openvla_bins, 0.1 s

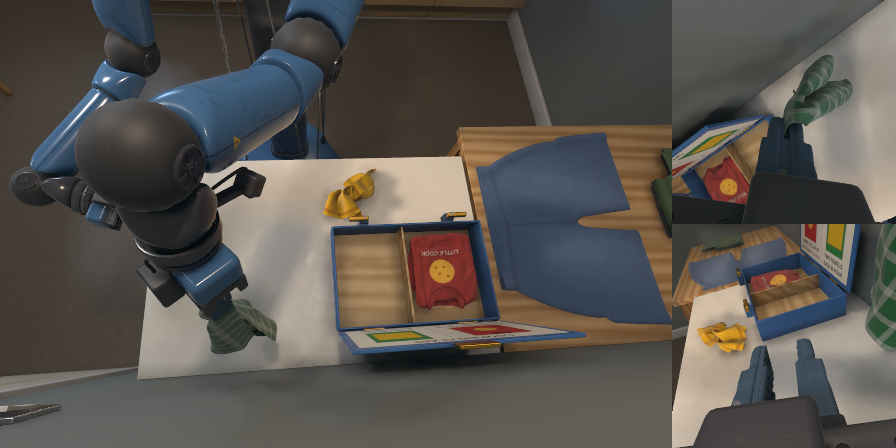R -348 -19 691, 94 23 25, -14 94 -32, 22. L -141 96 406, -4 64 77, -73 -55 41, 2. Base. Camera 947, 7 -31 -95

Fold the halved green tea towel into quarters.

128 128 128 128 128 128 59 128 128 128 130 122 119 0 128 128 128
